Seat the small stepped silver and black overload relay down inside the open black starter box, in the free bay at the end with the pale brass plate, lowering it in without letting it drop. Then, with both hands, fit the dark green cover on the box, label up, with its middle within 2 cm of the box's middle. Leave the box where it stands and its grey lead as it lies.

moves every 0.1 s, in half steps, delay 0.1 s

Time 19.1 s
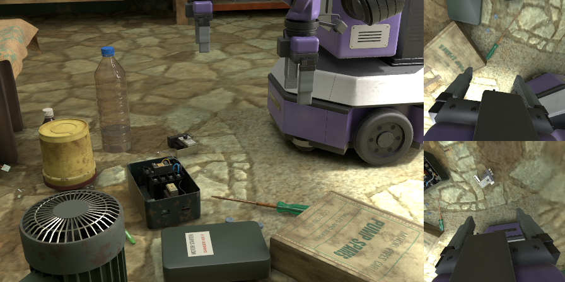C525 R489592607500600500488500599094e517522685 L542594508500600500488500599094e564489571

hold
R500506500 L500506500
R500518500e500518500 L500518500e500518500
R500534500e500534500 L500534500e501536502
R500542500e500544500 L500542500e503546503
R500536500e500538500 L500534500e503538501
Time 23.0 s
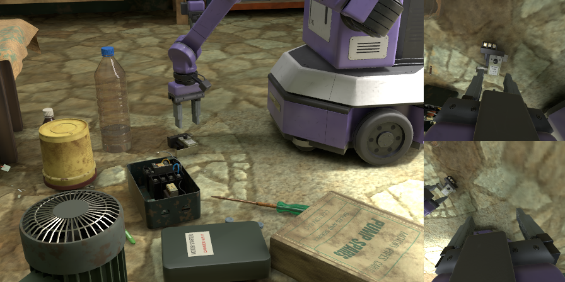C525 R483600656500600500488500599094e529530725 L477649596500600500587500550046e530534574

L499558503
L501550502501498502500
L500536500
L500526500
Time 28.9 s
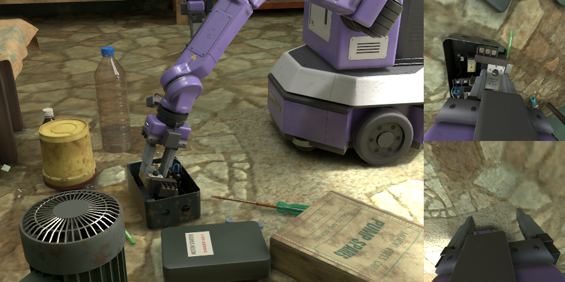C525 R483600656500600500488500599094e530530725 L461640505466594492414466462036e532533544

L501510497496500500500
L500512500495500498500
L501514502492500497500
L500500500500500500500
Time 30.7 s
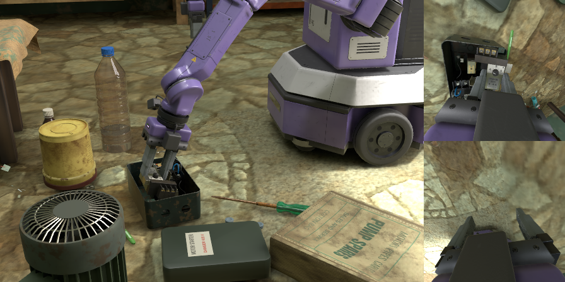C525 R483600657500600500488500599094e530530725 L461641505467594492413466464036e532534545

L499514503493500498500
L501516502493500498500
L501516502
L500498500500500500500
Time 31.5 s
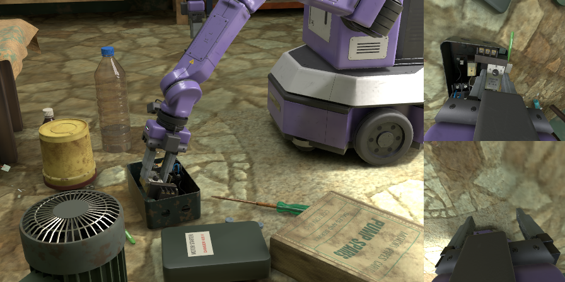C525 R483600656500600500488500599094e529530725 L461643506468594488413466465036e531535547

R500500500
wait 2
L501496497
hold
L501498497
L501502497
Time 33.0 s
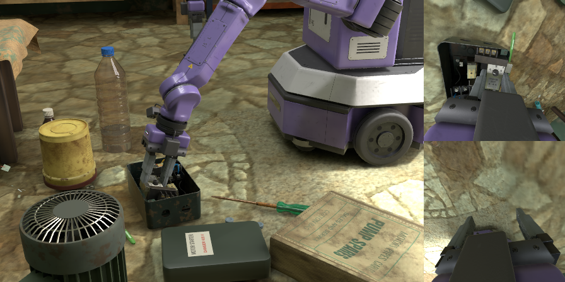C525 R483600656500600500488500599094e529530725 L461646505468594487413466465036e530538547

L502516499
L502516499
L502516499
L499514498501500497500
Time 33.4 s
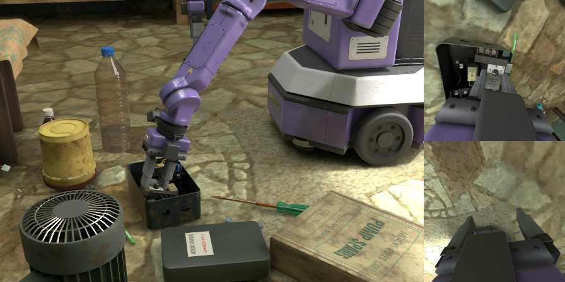C525 R483600656500600500488500599094e529530725 L461649506468594487413466466036e529540547

L499514498502500495500
L499514498502498493500
L500514500503498490500
L499514498503500490500
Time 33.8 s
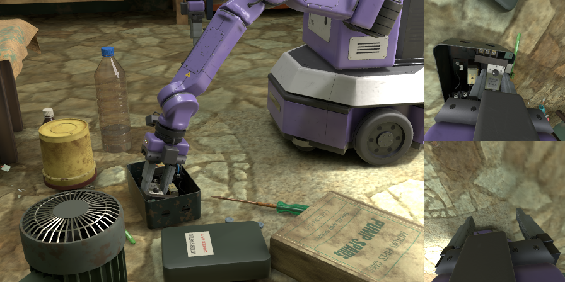C525 R483600656500600500488500599094e529530725 L461652505472595488411470465036e528543547

L500514500503500492500
L500512500502500495500
L499510498500500496500
hold
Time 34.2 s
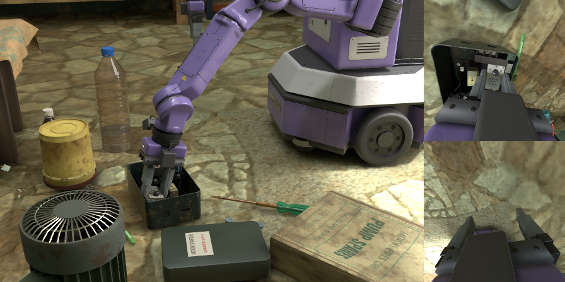C525 R483600656500600500488500599094e529530725 L461654505476597490410474464036e528547547

hold
hold
L500500500500500500510
L500500500500500500503
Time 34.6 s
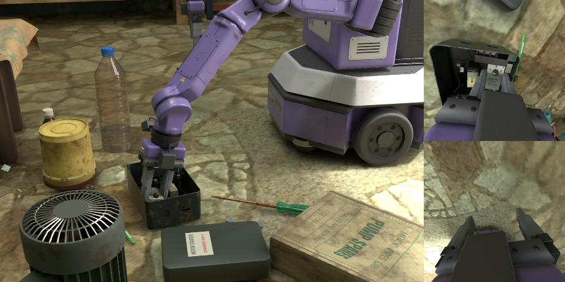C525 R483600656500600500488500599094e529530725 L461654505477597490410475464036e527548547

hold
L500500500501500497500
L500500500502500493500
L500500500503500490500
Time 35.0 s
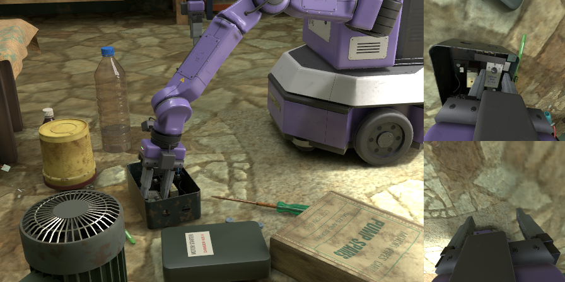C525 R483600656500600500488500599094e529530725 L461654505478597491410476464039e527548547

L502500499505500490500
L502500499503500492500
L500500500
L501496502
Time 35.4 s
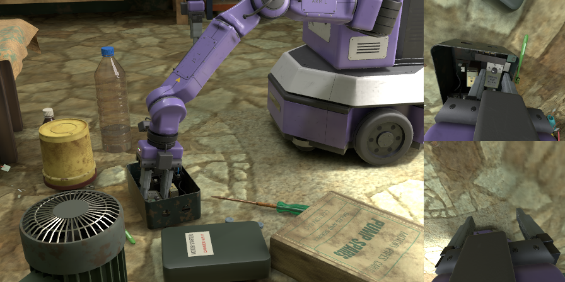C525 R483600656500600500488500599094e529530725 L461655505483598492409481464038e527550546

L501492502
L503488501
L503486501
hold
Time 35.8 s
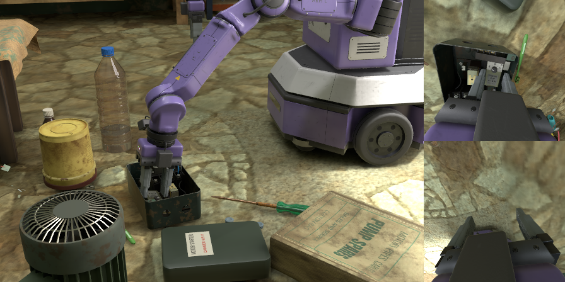C525 R483600656500600500488500599094e529530725 L461653505483598492409481464039e527550546

hold
L500498500
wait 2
L503484501
L505466502
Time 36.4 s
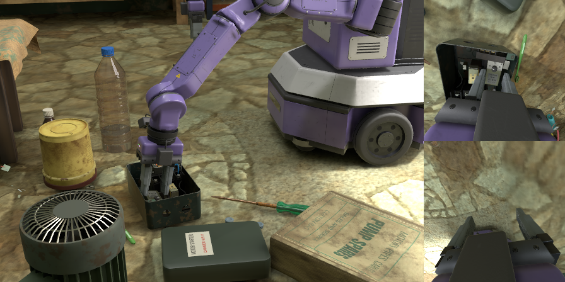C525 R483600656500600500488500599094e529530725 L461652506483598493409482464039e527548547

L508444503
L512434504
L512436504
L510448503
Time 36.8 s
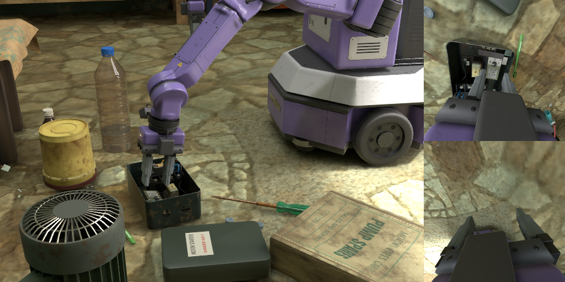C525 R483600656500600500488500599094e529530725 L463643506483598492409481464039e529539549

L507468502
L504482500
L503490501
hold
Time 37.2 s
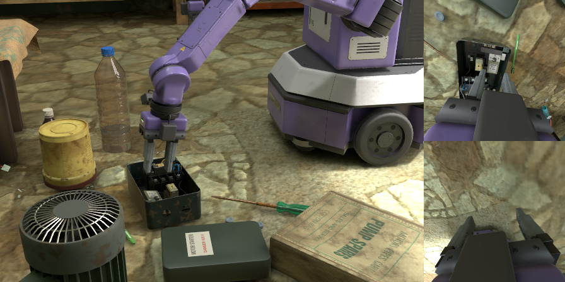C525 R483600656500600500488500599094e529530725 L464637506483598492409481464039e530536549

hold
hold
L519500499502494499508
L544502496503486497500
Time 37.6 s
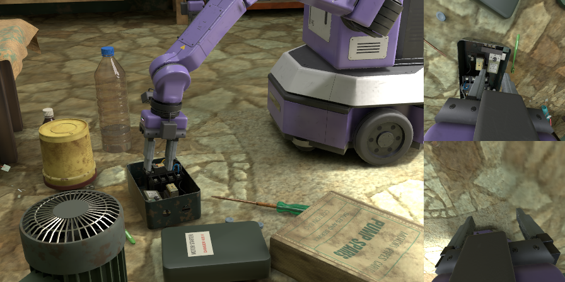C525 R483600656500600500488500599094e529530725 L464637507483598493409482464039e530535549

L583504494505474496500
L619508493506464493500
L649510493506454493500
L666512492507450491500e536438504
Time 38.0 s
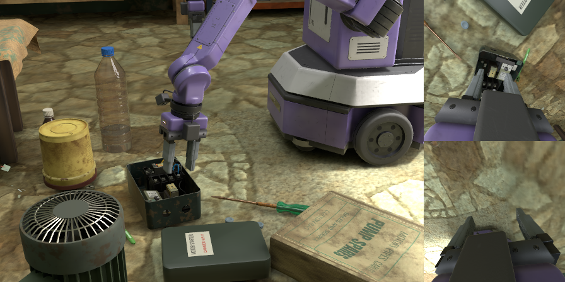C525 R483600656500600500488500599094e529530725 L483638506487599493417485446047e535526550

L675512493509448490500e536444495
L677512493509446490500
L675514493509446490500
L669520494509448490500
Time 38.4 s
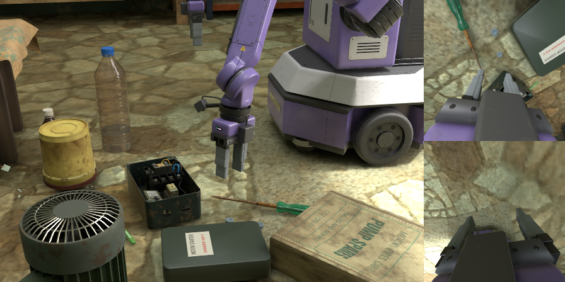C525 R483600656500600500488500599094e529530725 L513640505494600495438492422047e542516548

L656530494507454491500
L640540496506458493500
L617552498506466493500
L594558499504474494500
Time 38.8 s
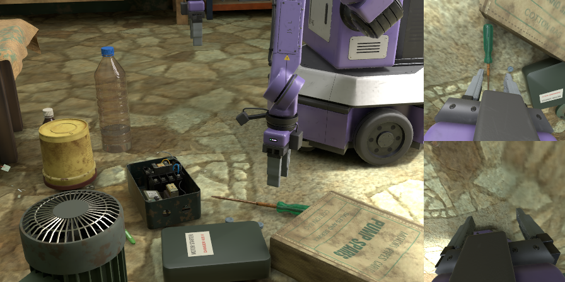C525 R483600656500600500488500599094e529530725 L538646504498600498461498408047e548514536

L566552499502482495500
L542538499501490497500
L522520500
L511510500500498500500
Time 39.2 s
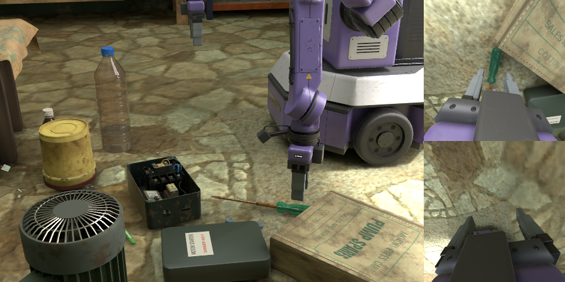C525 R483600656500600500488500599094e529530725 L547654504500600500468500405047e551518527

hold
hold
hold
L500510500
L500522500
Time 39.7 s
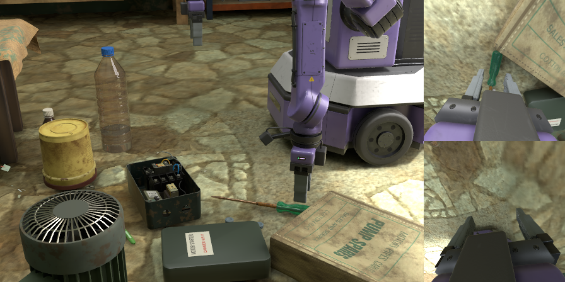C525 R483600656500600500488500599094e529530725 L547654504500600500469500405047e551519526

L500538500
L499548498
L499548498
L500540500
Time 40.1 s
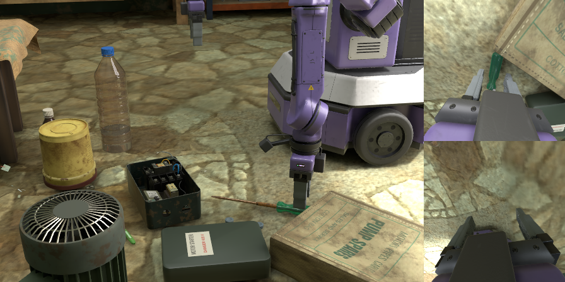C525 R483600656500600500488500599094e529530725 L547661504501600500468500405047e551525520

L500528500
L500520500500500500500
hold
hold
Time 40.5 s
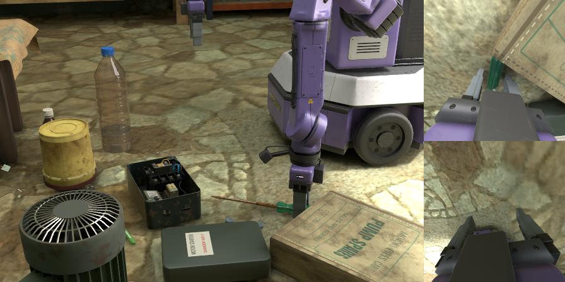C525 R483600656500600500488500599094e529530725 L547666504501600500469500405047e551529517

hold
L500500500500500500473
hold
hold
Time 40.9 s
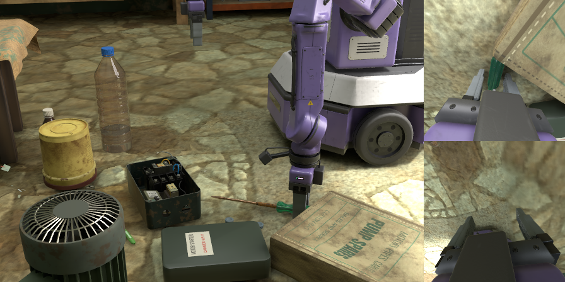C525 R483600656500600500488500599094e529530725 L547666504501600500469500405029e551529517

hold
hold
L500500500500500500494
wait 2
L500496504500502500500
L500490511500506500500
L503484525500518500500
L510482539500530500500
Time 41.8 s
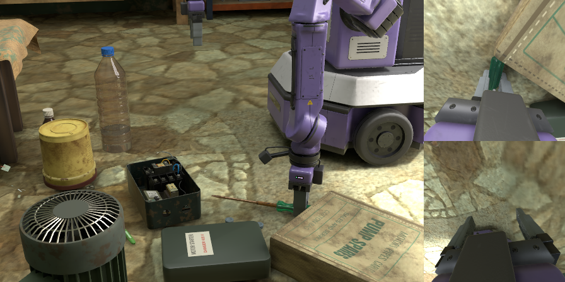C525 R483600656500600500488500599094e529530725 L547666505501600500466500406025e551527518

L517484551500546500500
L526490558500558500500
L530496557500566500500
L531502553502570499500
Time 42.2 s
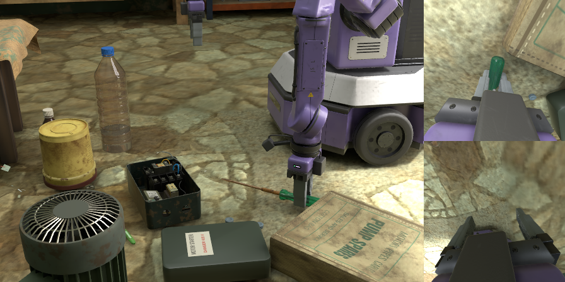C525 R483600656500600500488500599094e529530725 L551663514501600499441500419025e555525517

L532504546502570499500
L530506540503566501500
L525508533501556502500
L520512524501544502500
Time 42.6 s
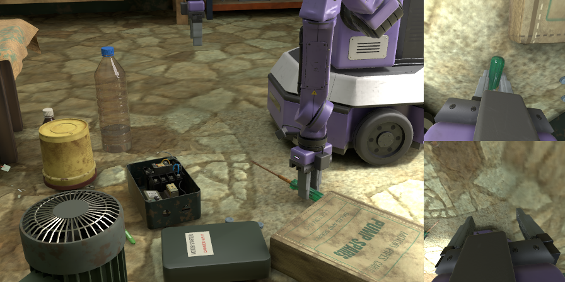C525 R483600656500600500488500599094e529530725 L555664521501600499416500446025e556525515

L513512517500528500500
L507510508
L501504504500506500500
L500502500500502500520
